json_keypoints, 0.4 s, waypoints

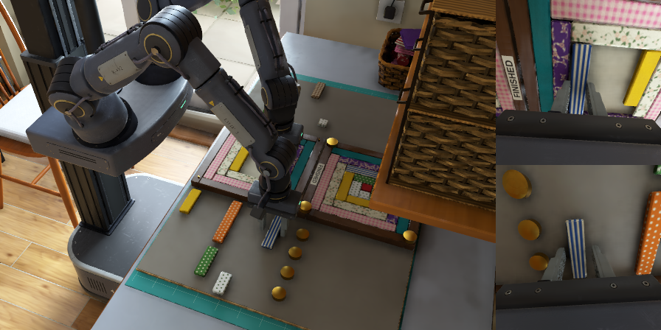R 557 -235 773, 0 0 -100, -100 -1 0, 40. L 499 -32 792, 0 6 -100, -100 0 0, 24. Camera 785 -949 1716, -27 66 -70, 93 37 -1
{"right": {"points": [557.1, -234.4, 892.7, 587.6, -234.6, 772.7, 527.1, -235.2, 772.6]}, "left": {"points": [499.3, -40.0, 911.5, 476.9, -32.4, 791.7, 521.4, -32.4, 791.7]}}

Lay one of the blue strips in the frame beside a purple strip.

{"right": {"points": [557.3, -235.2, 893.2, 587.7, -235.0, 773.2, 527.2, -235.0, 773.2]}, "left": {"points": [504.2, -30.5, 905.8, 493.2, -30.4, 785.8, 514.7, -30.4, 785.7]}}
